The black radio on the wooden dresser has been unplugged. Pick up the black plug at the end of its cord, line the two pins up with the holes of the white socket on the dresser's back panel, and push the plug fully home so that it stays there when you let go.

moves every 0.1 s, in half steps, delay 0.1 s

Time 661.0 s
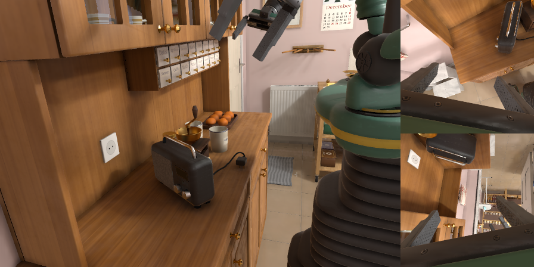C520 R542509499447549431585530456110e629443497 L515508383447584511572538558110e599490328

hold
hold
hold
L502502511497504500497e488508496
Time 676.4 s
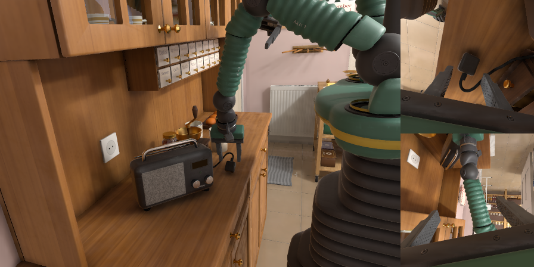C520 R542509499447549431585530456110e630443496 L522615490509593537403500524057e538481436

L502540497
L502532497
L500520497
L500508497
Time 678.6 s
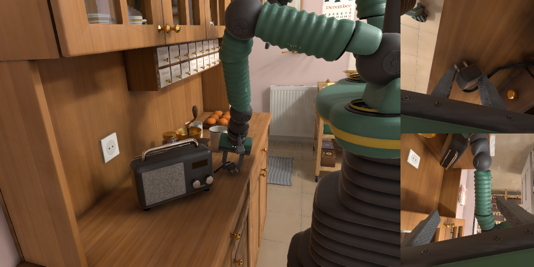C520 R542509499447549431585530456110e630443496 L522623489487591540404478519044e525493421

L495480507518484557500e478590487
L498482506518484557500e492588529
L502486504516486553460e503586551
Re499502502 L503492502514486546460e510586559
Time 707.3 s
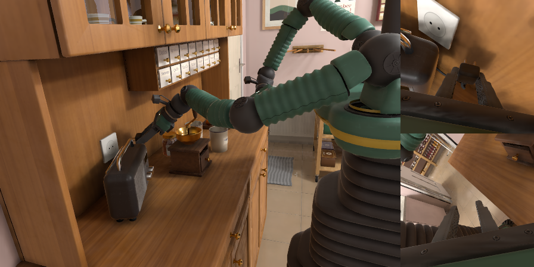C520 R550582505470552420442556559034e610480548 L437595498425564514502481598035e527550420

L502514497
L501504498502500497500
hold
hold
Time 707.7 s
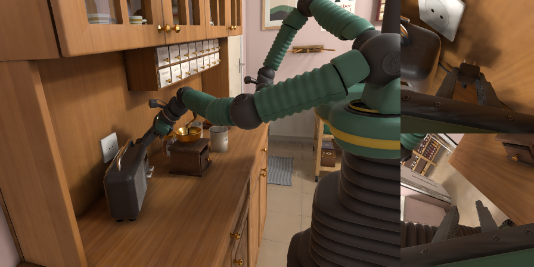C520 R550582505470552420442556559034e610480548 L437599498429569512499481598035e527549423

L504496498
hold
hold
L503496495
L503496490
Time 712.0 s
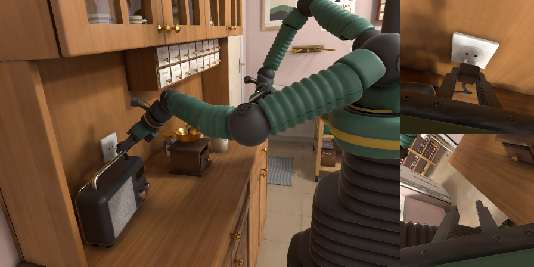C520 R550582505470552420442556559034e610480548 L427591473429565526534499594035e523548392

L503496500
hold
L500496500
L496498502500502503500
L492498504
L489498505
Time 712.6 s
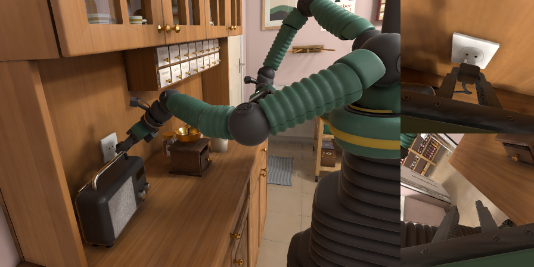C520 R550582505470552420442556559034e610480548 L427591473429565527534499594035e523548393

L490496503
L493496503
L493496503
L492496504
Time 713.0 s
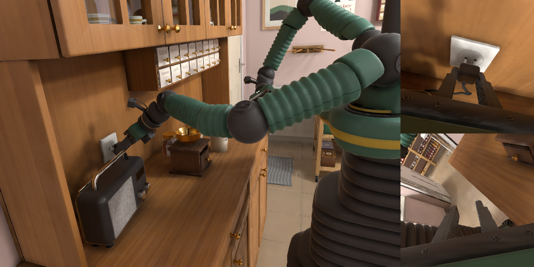C520 R550582505470552420442556559034e610480548 L424592474429565527534499594035e522547395

L492496504
L492496504
L493496503
hold
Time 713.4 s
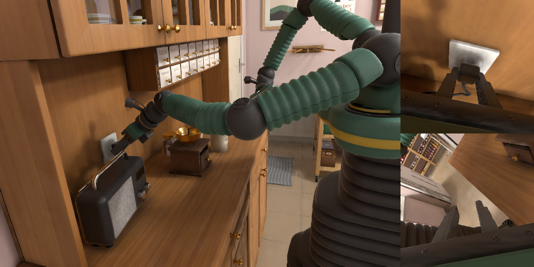C520 R550582505470552420442556559034e610480548 L422592475429565527534499594035e522546397

hold
L490496503
L487496505
L484498506
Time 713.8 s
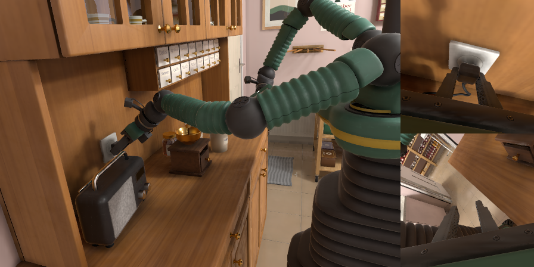C520 R550582505470552420441556559034e610480548 L421592475429565527534499594035e522545398

L483498507502500504500
L480498508
L474500509
L470500511502500504500
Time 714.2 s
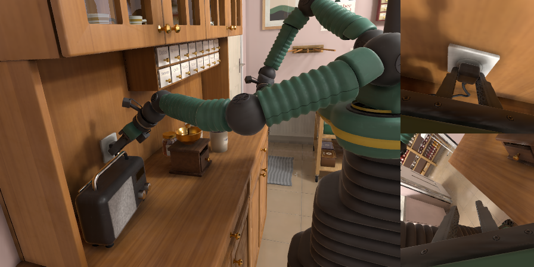C520 R551582505469552420441556559034e610480548 L420592476429565527534499594035e521544401

L470502511
hold
L470502511503500507500
hold
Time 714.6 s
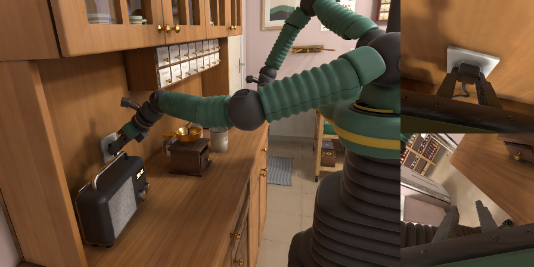C520 R552582504469552420441555559034e610480548 L419592476429565526534499594035e521543404

hold
hold
L478500507
L487500505502500504500
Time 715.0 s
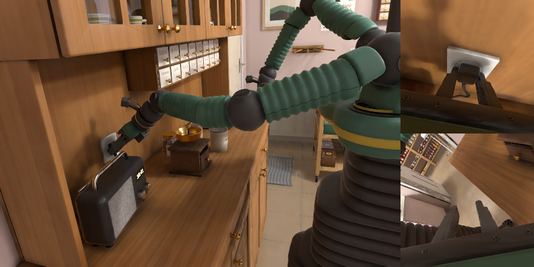C520 R551582504469552420441555559034e610480548 L419592476429565526534499594035e521543404

L493498503
L500498500502500501500
L503496500
L503496500
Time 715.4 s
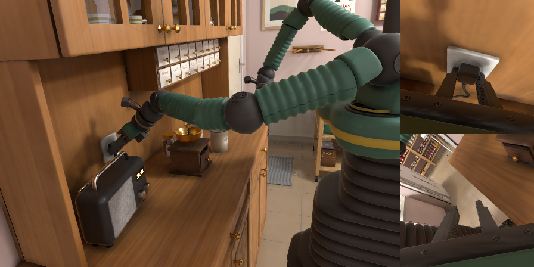C520 R550582505470552420442556559034e610480548 L419592476429565526534499594035e521544401

hold
L506496499
hold
hold
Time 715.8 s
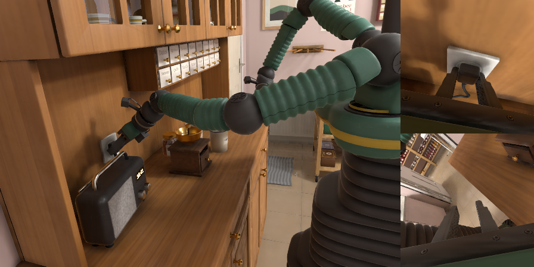C520 R550582505470552420442556559034e610480548 L419592476428565526534499594035e521544401

hold
L504496498500500500519
hold
hold
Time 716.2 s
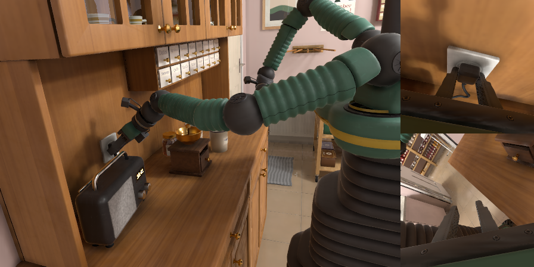C520 R550582505470552420442556559034e610480548 L419592476428565526534499594036e521544400

hold
L507494497
L515488493
L526474487
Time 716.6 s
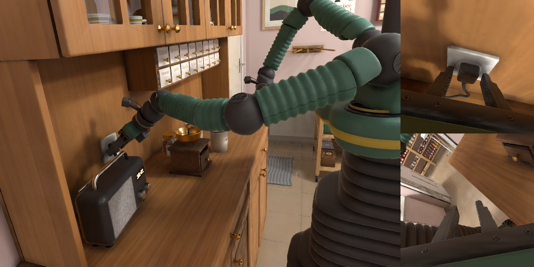C520 R550582505470552420442556559034e610480548 L420591476428565526534499594054e521544400

L540460482e505504459
L549450476500494500500e505504462
L550446474500484500500
L543452477500480500500
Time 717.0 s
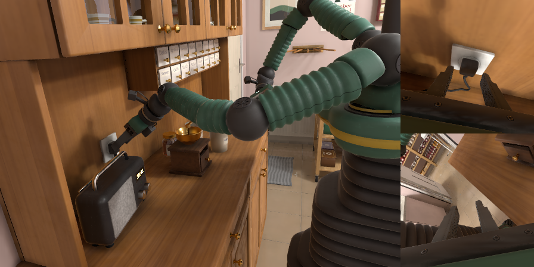C520 R550582505470552420442556559034e610480548 L427584473428564525533499595054e522545392

L530466485500482500500
L517480490500488500500
L508490496
L502494497
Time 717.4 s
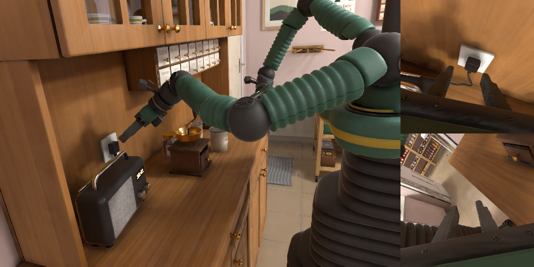C520 R550582505470552420442556559034e610480548 L433577469425564517521499598054e522544390

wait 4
L501498498
hold
L501498498
hold
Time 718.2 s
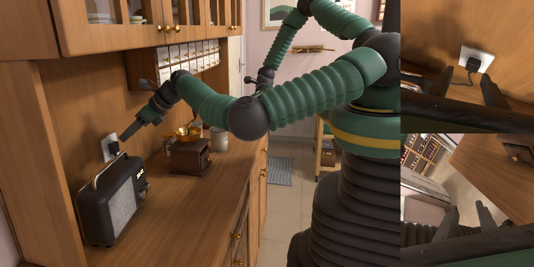C520 R550582505470552420442556559034e610480548 L433577469425564516521499598054e522544390

hold
L504492491503492500497
L506488477504484501491
L508482464509470504500
L510480451514456505494
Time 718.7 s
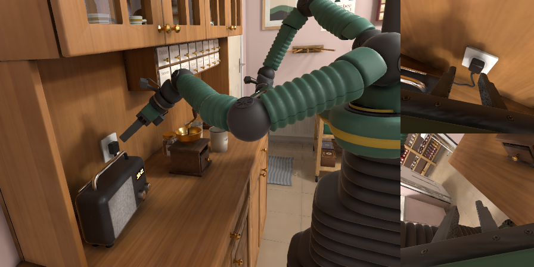C520 R550582505470552420442556559034e610480548 L434576466424564512513497599045e522544389

L509482445517446504500
L508484447517440504494
L507488449515438506500
L508490451517438507497
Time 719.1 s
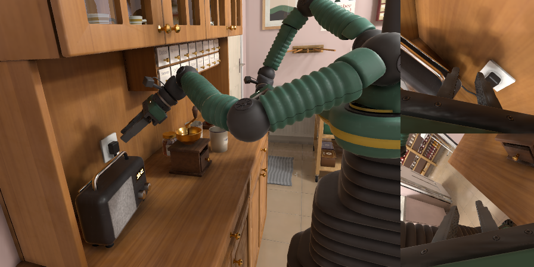C520 R550582505470552420442556559034e610480548 L435573455422561489475485596033e522545392

L508494451517438507500
L509496453518438506500e499500556
L508498454518438506500
L506502453518440506500
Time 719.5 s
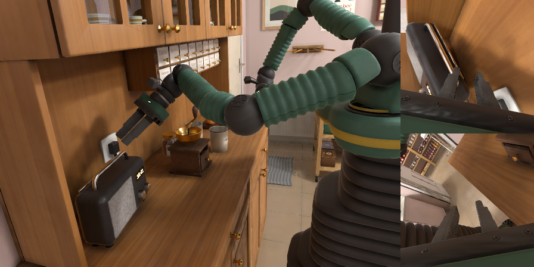C520 R550582505470552420442556559034e610480548 L436573445430562464438472573030e522545402

L506502453515440506500
L505504452515440506500
L505506452515444506500
L504508453515450506500
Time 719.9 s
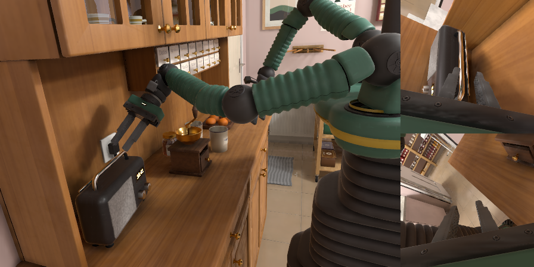C520 R550582505470552420442556559034e610480548 L436574436448565444415463536030e522541413

L502508462509468504500
L501504474504486501500
L502502484
hold
